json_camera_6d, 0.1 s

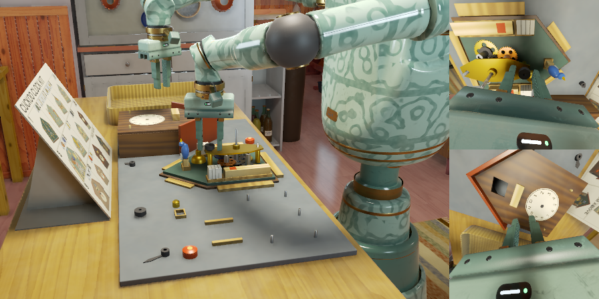R -172 -181 1291, 0 93 36, -69 27 -68, 21. L -35 -11 1114, 0 93 36, -100 -2 3, 34. Base. Camera 475, -1 -93 -36
{"right": {"position": [-0.172, -0.181, 1.291], "rotation": [0.728, 0.247, -0.640, -0.686, 0.267, -0.677], "gripper": 0.021}, "left": {"position": [-0.035, -0.011, 1.114], "rotation": [-0.038, 0.362, -0.932, -0.999, -0.016, 0.034], "gripper": 0.034}, "base": [0.000, 0.000, 0.000]}

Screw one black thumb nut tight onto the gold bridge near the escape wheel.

{"right": {"position": [-0.172, -0.181, 1.291], "rotation": [0.728, 0.247, -0.640, -0.686, 0.267, -0.677], "gripper": 0.021}, "left": {"position": [-0.035, -0.011, 1.113], "rotation": [0.444, 0.325, -0.835, -0.896, 0.167, -0.411], "gripper": 0.034}, "base": [0.000, 0.000, 0.000]}
